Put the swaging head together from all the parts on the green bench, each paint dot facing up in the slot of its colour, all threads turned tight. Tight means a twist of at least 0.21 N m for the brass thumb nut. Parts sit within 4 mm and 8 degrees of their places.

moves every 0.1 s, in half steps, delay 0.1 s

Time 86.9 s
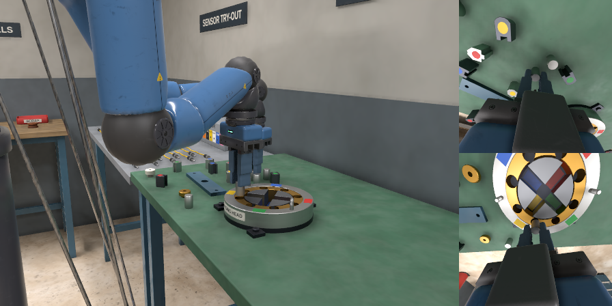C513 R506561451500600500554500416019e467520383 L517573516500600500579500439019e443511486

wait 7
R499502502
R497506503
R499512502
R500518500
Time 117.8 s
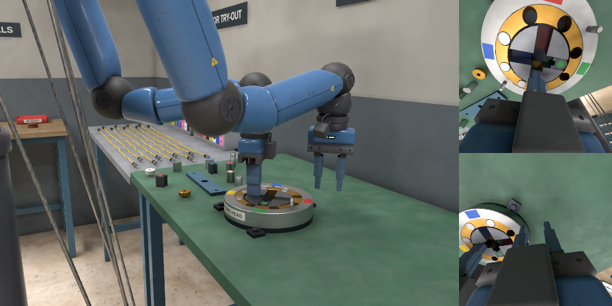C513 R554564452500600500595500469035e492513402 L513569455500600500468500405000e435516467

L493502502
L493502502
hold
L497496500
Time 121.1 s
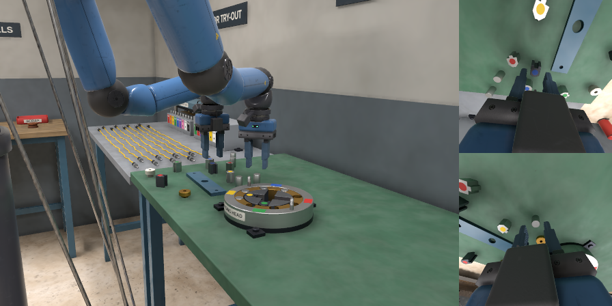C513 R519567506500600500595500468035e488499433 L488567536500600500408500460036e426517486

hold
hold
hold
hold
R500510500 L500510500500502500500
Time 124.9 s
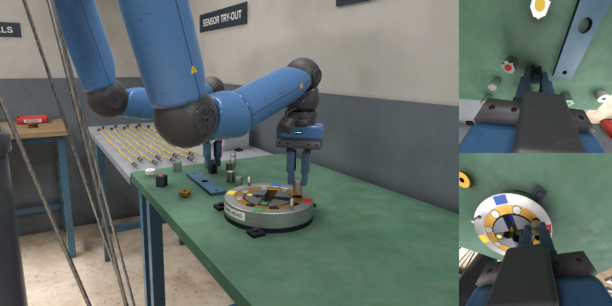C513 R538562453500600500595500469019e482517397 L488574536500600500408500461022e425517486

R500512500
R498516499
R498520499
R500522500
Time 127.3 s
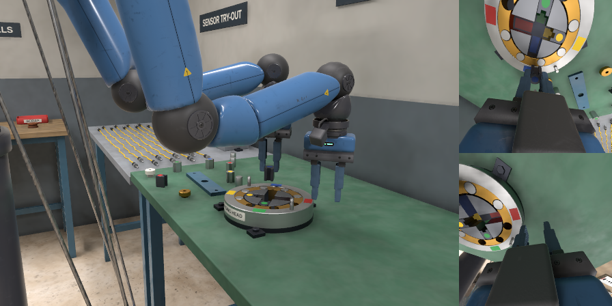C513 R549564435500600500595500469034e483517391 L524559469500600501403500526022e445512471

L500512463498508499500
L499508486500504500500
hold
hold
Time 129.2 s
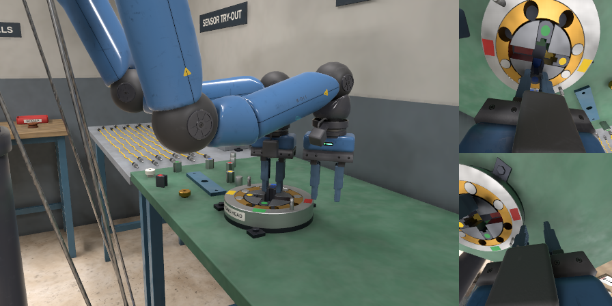C513 R549564435500600500595500469034e483517391 L525569462500600500405500532022e445512468

hold
hold
hold
hold
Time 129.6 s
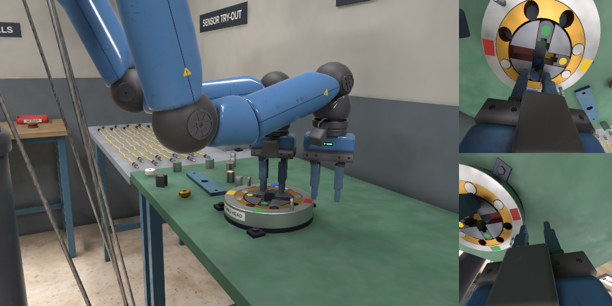C513 R549564435500600500595500469034e483517391 L525569462500600500405500532032e445512468

hold
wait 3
L498480506500498500500
L494460516500494500500
R496498505 L487456542500484500500
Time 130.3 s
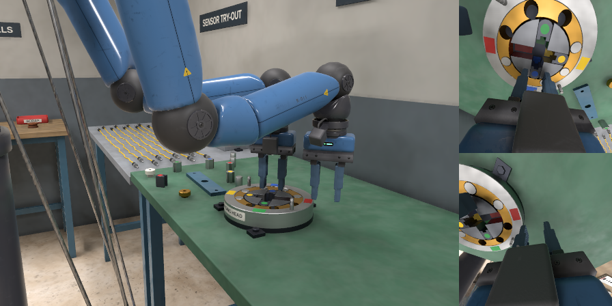C513 R549564435500600500595500469034e483517391 L525566463500600500405500531032e445512468

R491498513 L478464571500472500504
R477500536 L469478597500462500500
R463500558 L461492618500454500500
R446500583 L459500626500450500500
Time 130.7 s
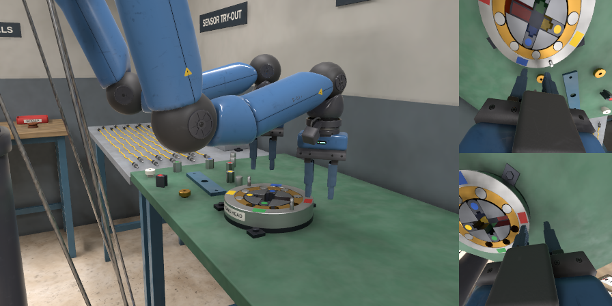C513 R545564440500600500595500469034e482517392 L519559480500600500400500508036e441513473

R436498601 L461502627500450500500
R431498610 L461500627500450500500
R428500613 L461500627502450501500
R428500613 L461506627502450501500
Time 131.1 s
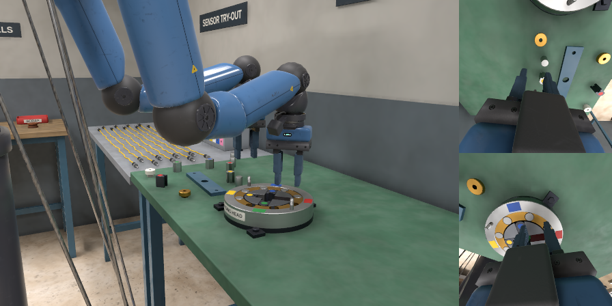C513 R531564462500600499595499469034e482516399 L510559508500600499405500470036e436515481

R428498613 L462514623502452501500
R428498613 L468526604502458501500
R431500607 L475534584503466500500
R443504590 L485528553501480498500
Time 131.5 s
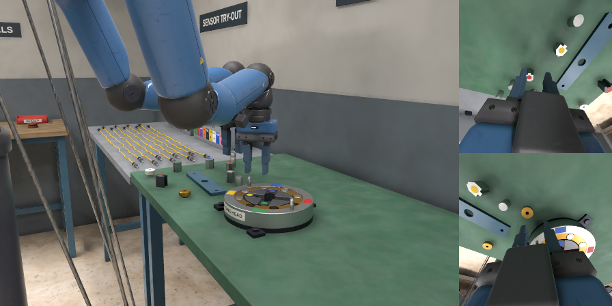C513 R515564487500600499595499469034e482512413 L502564533500600499421499439036e436514489

R457508568 L493514523501490498500
R475510541 L498506506
R489510519
R498506506
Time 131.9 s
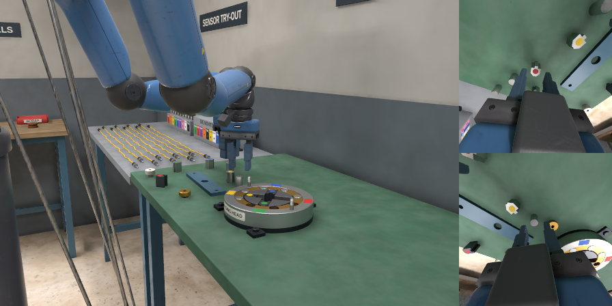C513 R507566500500600499595499469034e481507424 L501567538501600500425500434036e436513491

hold
R500500500
hold
hold
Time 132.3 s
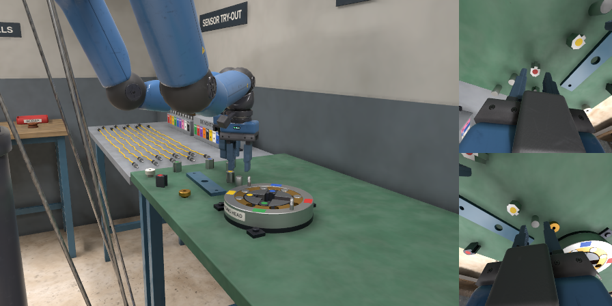C513 R507567500500600500595500469034e481507424 L501567538501600500425500434036e436513491

L500498500
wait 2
R498510499 L500510500500496500500
R498522499 L500522500499494502500
R498528499 L500528500
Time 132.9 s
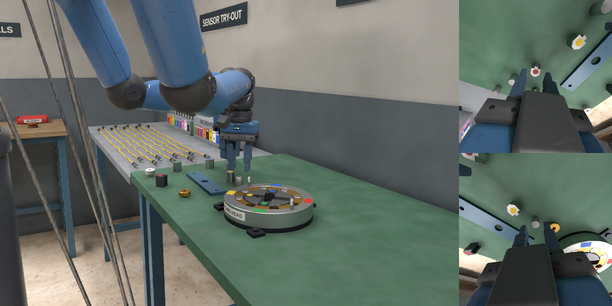C513 R507568500500600500595500469034e481507424 L501568538500600500426500433036e436513491

R500528500500500500466 L500526500500498500464
R500518500 L500518500
R500508500 L498508499
L500502500
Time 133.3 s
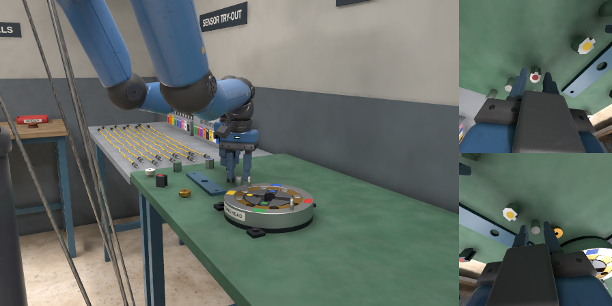C513 R507573500500600500595500469032e481507425 L501573538500600499427499431031e436513492

hold
hold
hold
hold
R500480494
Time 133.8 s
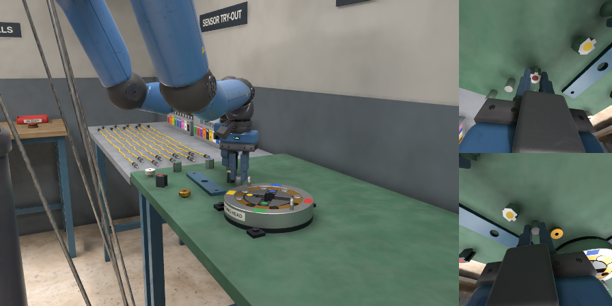C513 R507573500500600500595500469019e481507425 L501573538500600500427500431021e436513492

R500456484
R503428463
R506412439
R507430410
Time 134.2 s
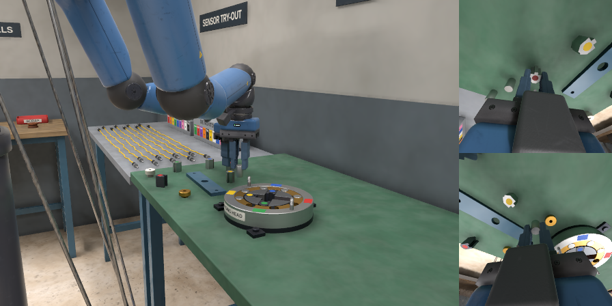C513 R507562494500600501595500468019e480509420 L501573538500600500427500431021e436513492

R506460386
R508486372
R509498365
R508506369
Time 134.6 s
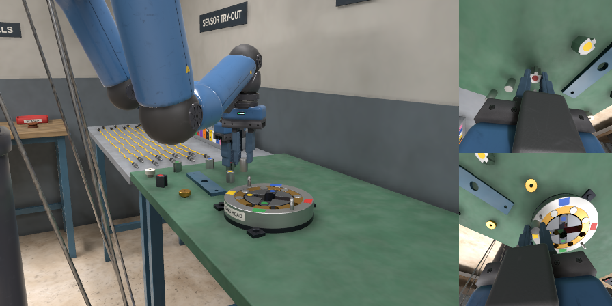C513 R509554469500600501595500468019e476516402 L501573538500600500427500431021e436513492

R507514376
R507528397
R506536423
R502528454
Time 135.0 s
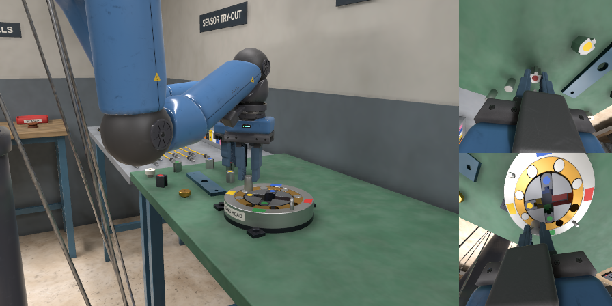C513 R510558444500600500595500468019e467520382 L501573538500600500427500431021e436513492

R501516477
R501508493
hold
hold
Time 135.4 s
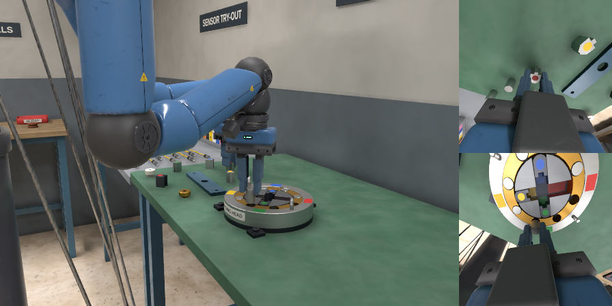C513 R510562440500600500595500469019e463520377 L501573538500600500427500431021e436513492

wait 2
R500502500
R500506500
R500512500
R500516500
R500520500
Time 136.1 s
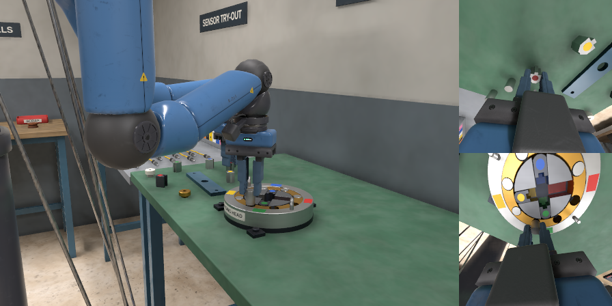C513 R511563440500600500595500469019e463520377 L501573538500600500427500431021e436513492

R500522500
R500518500
R500512500
R500506500
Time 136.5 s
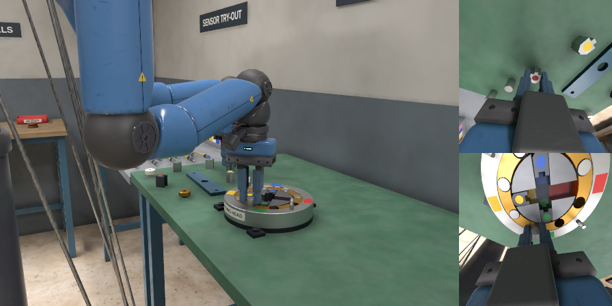C513 R511568440500600500595500469019e463520377 L501573538500600500427500431021e436513492

hold
hold
R500500500500500500510 L500480494
L503458484500498500500
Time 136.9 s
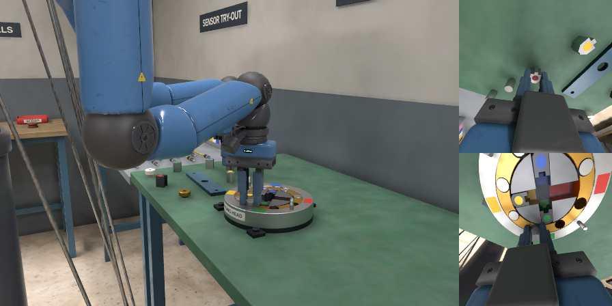C513 R511568440500600500595500469019e463520377 L501573538500600500427500431021e436513492

L512440462500494500500
R500496500 L518436439500490500500
R508480497500498500500 L526458409500484500500
R524462494500492500500 L532484387500482500500
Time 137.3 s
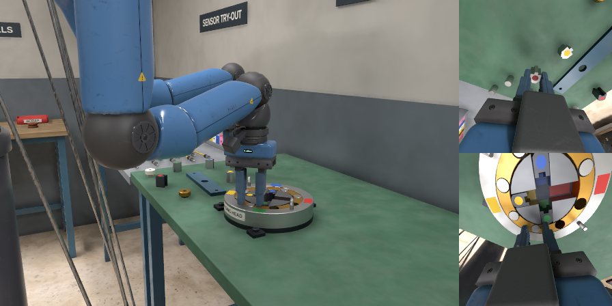C513 R511568440500600500595500469029e463520377 L503562530500600500430500428021e436514488

R557458489500480500500 L535498374500480500500
R592464482500468500507 L538500371500478500500
R617480475500460500500 L538500371497480500500
R627496473500456500500 L539500373497480500500
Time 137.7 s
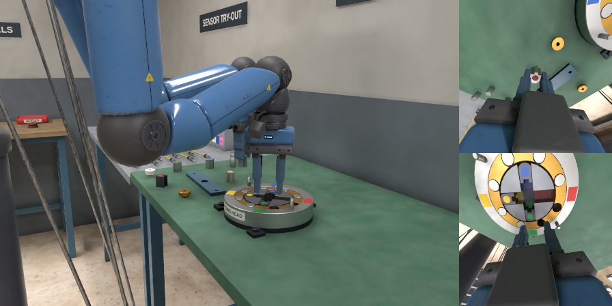C513 R523560437500600500598500483036e468520382 L510560504500600501442501419021e435515480

R623510474498456499500 L539500373498478499500
R606520478498462499500 L538500371498478499500
R570520484498474499500 L537498373498480499500
R535514490500486497500 L536498380500482500500
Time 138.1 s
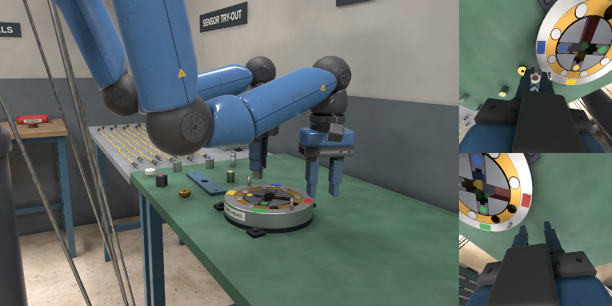C513 R549562432499600500599501514036e482518391 L519560476500600500456500410021e440514473

R513508498 L528498400500484500500
L522500423498488499500
R499500502500500500500 L514506454498492499500
L507508480
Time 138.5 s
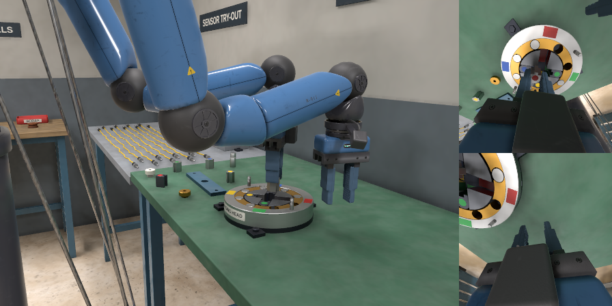C513 R554564431500600500598500520036e485517391 L525560453500600501467501406021e447511466

L502506494
hold
hold
hold
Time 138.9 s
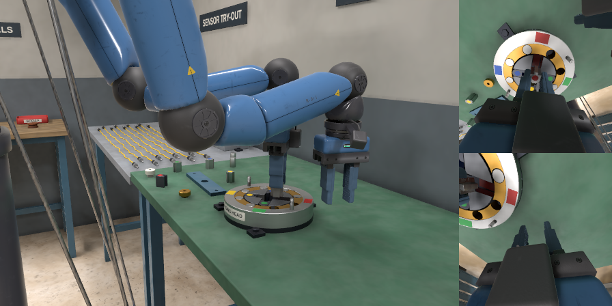C513 R554564431500600500598500520036e485517391 L526562451500600500468500405021e448510465

hold
L500500500
L500504500
L500510500
L500516500
L498520499
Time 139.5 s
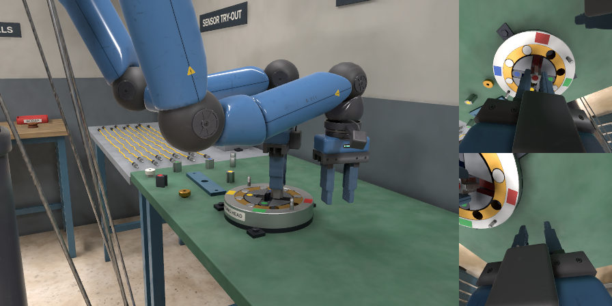C513 R554564431500600500598500520036e485517391 L526563451500600500468500405021e448510465

L497522500
L497520500
L499514502
L500506500
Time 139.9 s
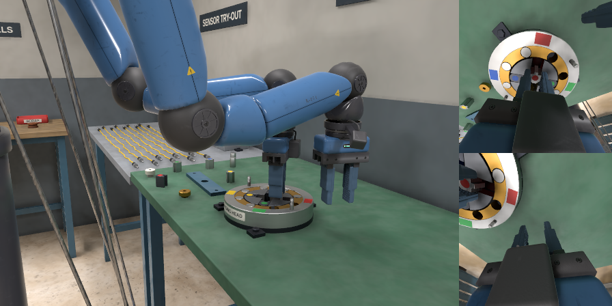C513 R554564431500600500598500520036e485517391 L526568451500600500468500405021e447511465

hold
hold
L500498500500500500510
hold
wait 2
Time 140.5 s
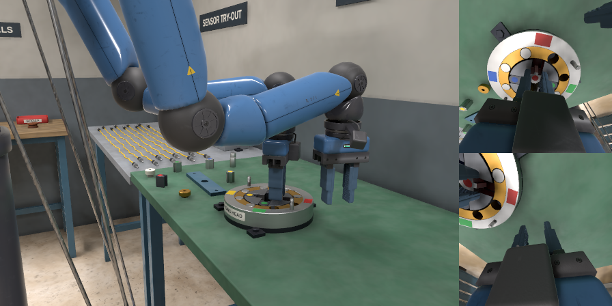C513 R554564431500600500598500520036e485517391 L526569451500600500468500405021e447511465

hold
hold
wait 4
L496480505
L493460515500498500500
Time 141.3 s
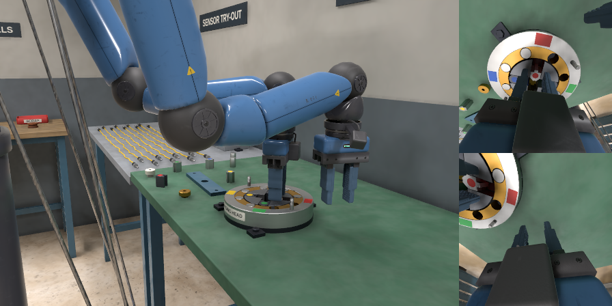C513 R554564431500600500598500520036e485517391 L526569451500600500468500405031e447511465

L483456538500492500500
L473464564500488500505
R495498506 L462478592500484500500
R487498518 L454492611499480502500
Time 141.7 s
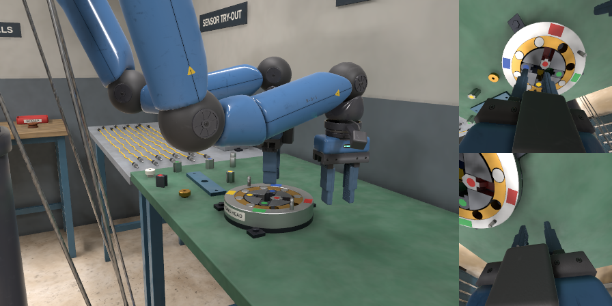C513 R554564431500600500598500520036e485517391 L523560459501600500473500404031e443512468

R473500543 L449500620499478502500
R457500568 L449502623502476501500
R443498590 L448502624502478501500
R432498605 L448500624502478501500
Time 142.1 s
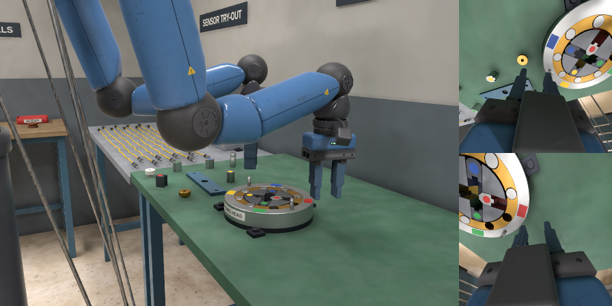C513 R548564440500600500598500520036e484517393 L512559484500600499489499401036e434516475

R430500611 L448500624503476500500
R428500613 L449500625503476500500
R427500614 L451500624500478500500
R428500613 L451502624500478500500
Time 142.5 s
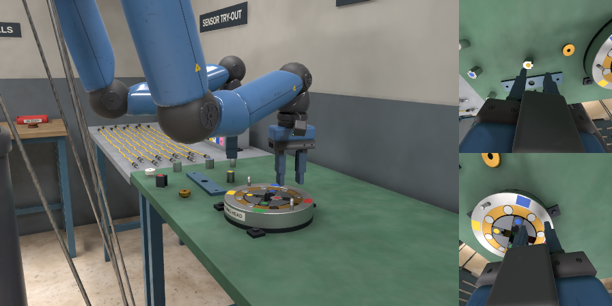C513 R533564464500600500598500520036e483515402 L500559512500600500507500400036e428517480

R428498613 L451506624502478501500
R427498614 L453514618502478501500
R428500613 L460526601502482501500
R431500610 L467534577502486501500
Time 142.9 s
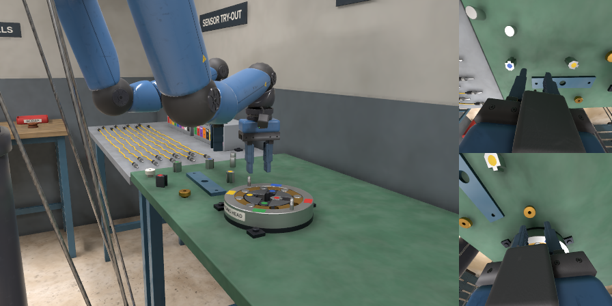C513 R517564488500600499598500520036e483510417 L490561538500600499523499403036e429516488

R437504597 L481528550503492500500
R450508579 L490516523503496500500
R468510549 L498506506
R485510524
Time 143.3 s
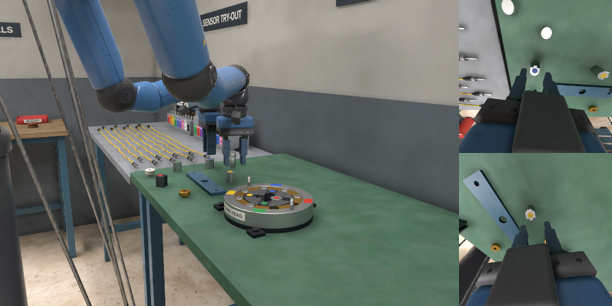C513 R503565510500600499598500520036e481501433 L484567550500600500530500405036e429515493

R496508507
hold
hold
hold
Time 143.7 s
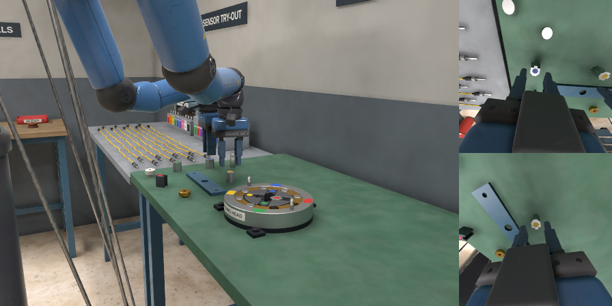C513 R501567513500600500598500520036e480499436 L485567550500600500530500405036e429515493

hold
hold
R500510500500502500500 L500510500500498500500
R500522500500506500500 L500520500500494500500
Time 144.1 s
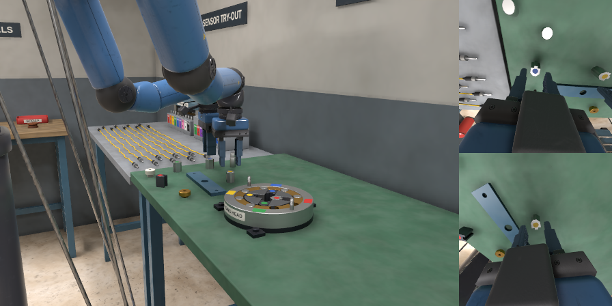C513 R501567513500600500598500520036e480499436 L485567550500600500530500405036e429515493

R500526500 L500528500
R500526500500502500464 L500528500500498500464
R498518499 L500518500
R498508499 L500506500
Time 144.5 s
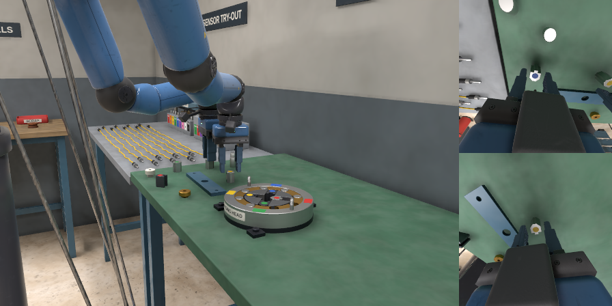C513 R501572513500600500599500517036e481498437 L485572550500600500533500406036e429515493

L500502500
R500500500
hold
hold
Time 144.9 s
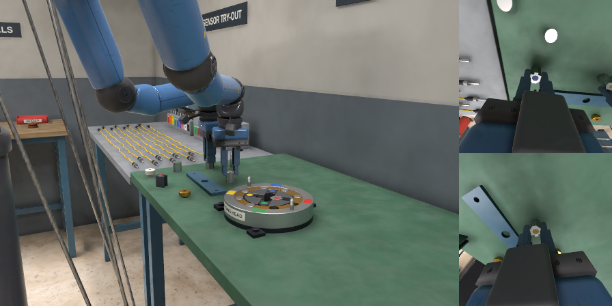C513 R501573513500600500599500517021e481498437 L485574550500600500533500406021e429515493

hold
hold
R502480494500506500500
R503456484500516500500
R509432465500534500500
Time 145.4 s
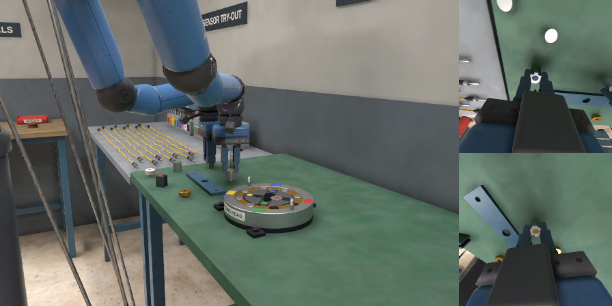C513 R501570512500600500599500514021e481499437 L485574550500600500533500406021e429515493

R515414447500554500500 L498498499
R522426426500572500500
R524450412499586502500
R525474405499594502500
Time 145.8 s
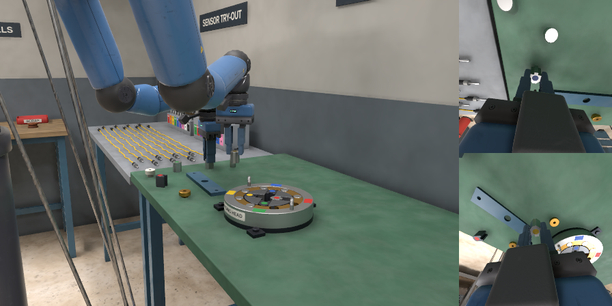C513 R505555499500600501595500469021e480506425 L485574550500600500533500406021e429515493

R526490403497594500500
R527500405497594500500
R527502405500596500500
R526510403500596500500
